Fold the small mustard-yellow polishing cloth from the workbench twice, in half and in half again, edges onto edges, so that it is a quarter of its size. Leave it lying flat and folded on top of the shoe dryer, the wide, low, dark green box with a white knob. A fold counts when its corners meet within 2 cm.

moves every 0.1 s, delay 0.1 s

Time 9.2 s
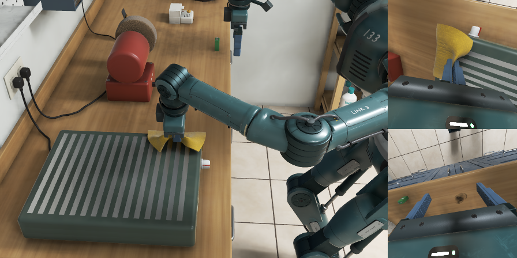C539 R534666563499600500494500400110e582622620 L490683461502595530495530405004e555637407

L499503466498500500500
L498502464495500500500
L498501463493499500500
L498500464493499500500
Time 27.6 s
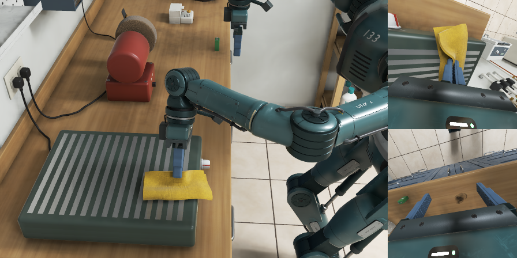C539 R534666563499600500494500400110e582622620 L491681430495592461490461409003e554630408

L497507506
L499502502
hold
hold
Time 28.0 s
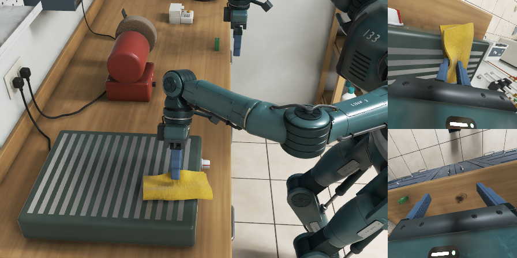C539 R534666563499600500494500400110e582622620 L490684432496591458492458410020e553631410

hold
L501492503
L501485506500499501534
L502483506503495504500
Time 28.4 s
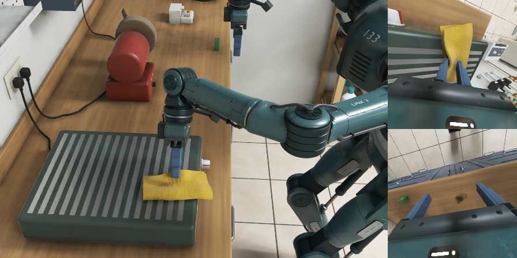C539 R534666563499600500494500400110e582622620 L491682433496591458492458410020e553630410

L504486503507491507500
L505489500509488508500
L505490499510487509500
L504491499510487509500
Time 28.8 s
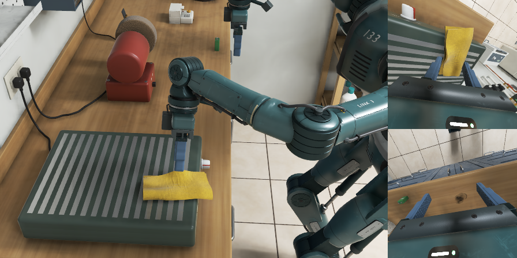C539 R534666563499600500494500400110e582622620 L492675434491594468512469406054e556628405

L505492499510487509500e511498483
L505495499509487509500e511498484
L506497499509487509500
L506499499510487509500
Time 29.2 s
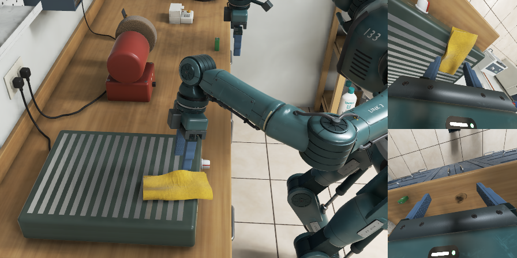C539 R534666563499600500494500400110e582621620 L494673434484596477531483406054e560628399

L506500499510487509500
L506501498509488509500
L506500499509488509500
L506500499509487509500
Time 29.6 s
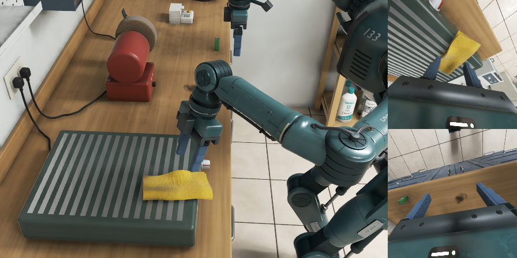C539 R534666563499600500494500400110e582621620 L497673433473596488552504414054e568630390

L506500499510487509500
L506500499510487509500
L507500498509487509500
L507500499509488509500
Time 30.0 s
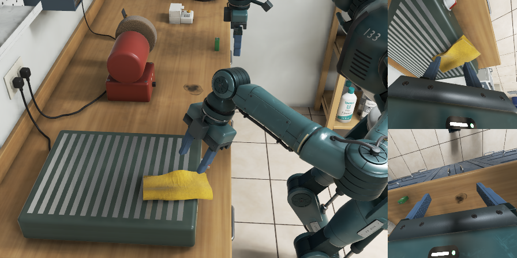C539 R534666563499600500494500400110e582621620 L500673433463593494564521426054e573632385

L506500499510488509500
L506500499510487509500
L506500499509487509500
L506500499509488509500
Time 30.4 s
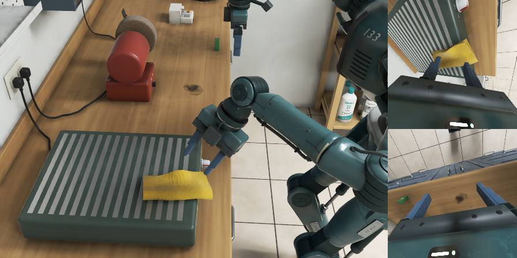C539 R534666563499600500494500400110e582621620 L503673432450587499573542446054e582634379

L506500499510488509500
L506502498510487509500
L507503498509487509500
L507504499509487509500
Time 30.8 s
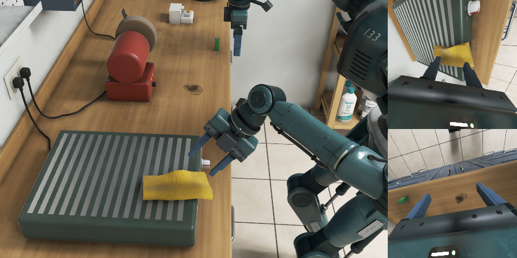C539 R534666563499600500494500400110e582621620 L505673431440580500575556465054e587635376

L507505499509487509500
L507506498510487509500
L508505498510487509500
L508505498509487509500
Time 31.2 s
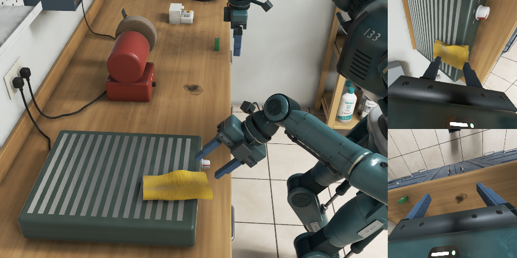C539 R534666563499600500494500400110e582621620 L508675431430571498571570488054e593636374

L507505500509488508500
L504503500506493505500
hold
hold
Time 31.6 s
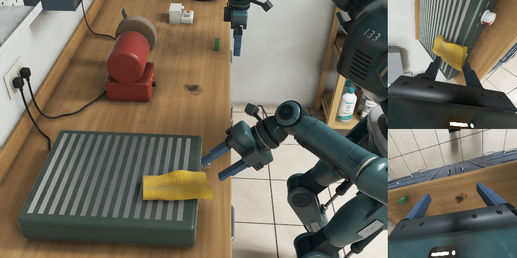C539 R534666563499600500494500400110e582621620 L511677430424564495564577505054e596638372

hold
L495508500500500500509
L492516501
L494524501
L497525500
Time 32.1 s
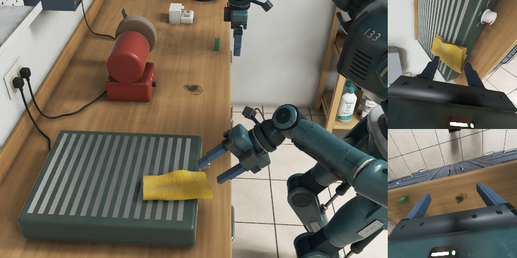C539 R534666563499600500494500400110e582621620 L509680431424564495564576505063e595639373

L496520500
L493512499
L489505499
L488501499
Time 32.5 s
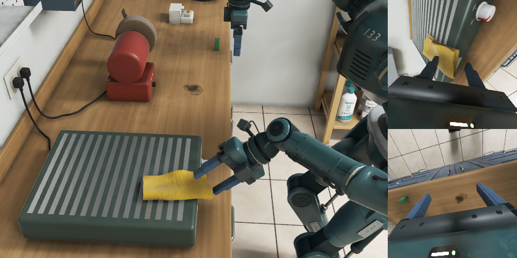C539 R534666563499600500494500400110e582621620 L506689430424564494564577505063e592642374

L487499500
L488498499
L492495499e495495501
L497491500e497493500
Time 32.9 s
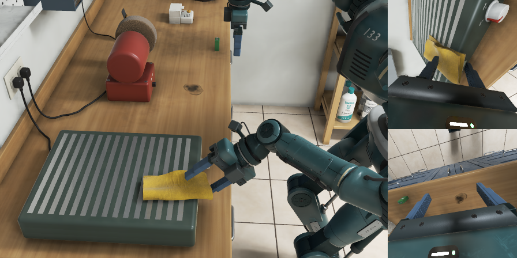C539 R534666563499600500494500400110e582621620 L501689430424564494564576505063e590643375

L500488500e500495499
L501488500e502499499
L501489500e502499499
L501490500500500500484e500496500
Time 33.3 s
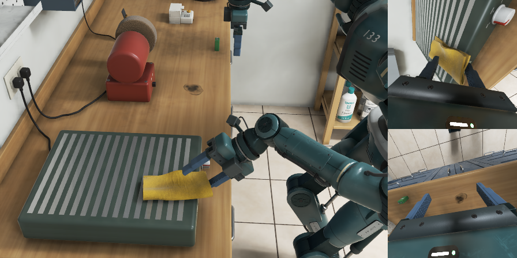C539 R534666563499600500494500400110e582622620 L501684430424564495564577505063e590641375

L502493500
L503498500500500500474
L504503500
L505505500500500500479
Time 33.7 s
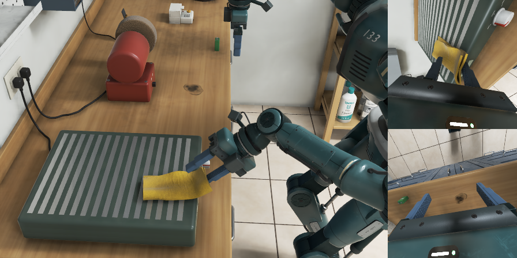C539 R534666563499600500494500400110e582622620 L502681430424564495564577505042e590640375

L505506501
L505506501500500500474
L504505500
L502503500
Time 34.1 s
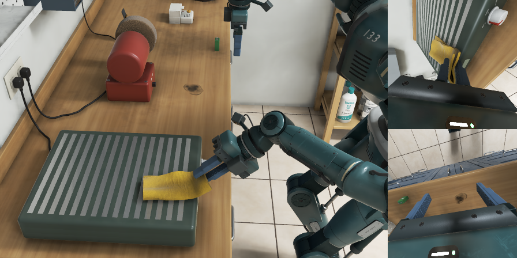C539 R534666563499600500494500400110e582622620 L504684430424564495564577505013e591640374

hold
hold
hold
L498497499500499492500
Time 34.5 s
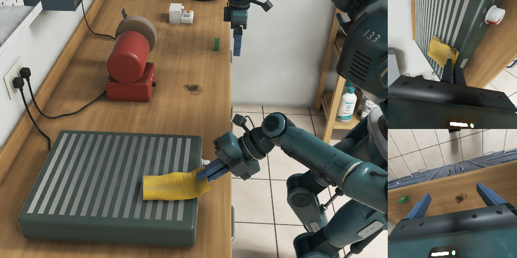C539 R534666563499600500494500400110e582622620 L504684430424564495564577505005e592640374

L496494499501499485500
L495493499502500481500
L495493500502500481500
L495492500501500481500
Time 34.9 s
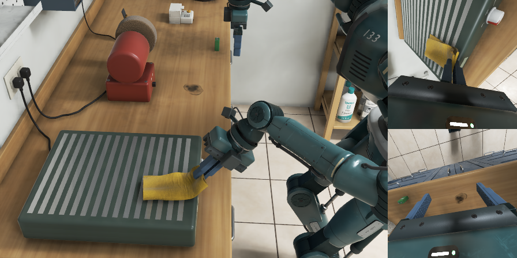C539 R534666563499600500494500400110e582622620 L503682430439579495579561506005e587639376

L495492500501500481500
L496493499501500481500
L496493499502500481500
L495493500502500481500
